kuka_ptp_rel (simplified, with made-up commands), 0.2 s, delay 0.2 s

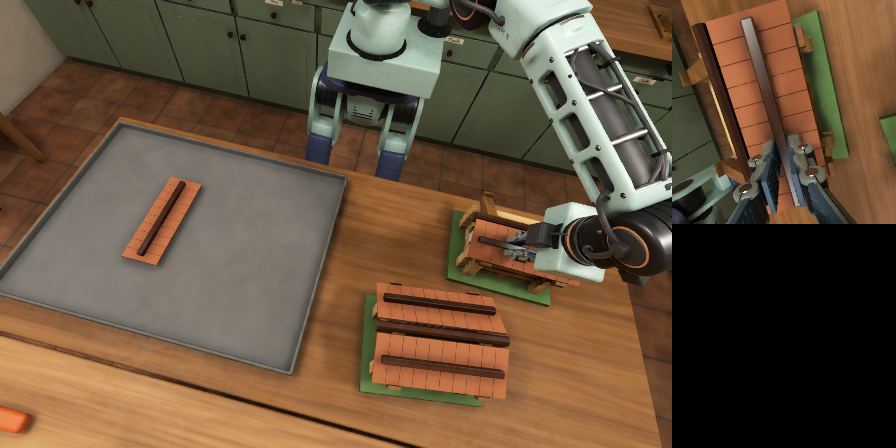R joints -26 62 13 46 2 93 -55, 496 353 143, -41 1 -91, 91 -2 -41, 11. Torso joints 415. Base. Camera 840 53 671, -49 -5 -87, -23 97 8

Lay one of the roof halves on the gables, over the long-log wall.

GRIP(25.9)
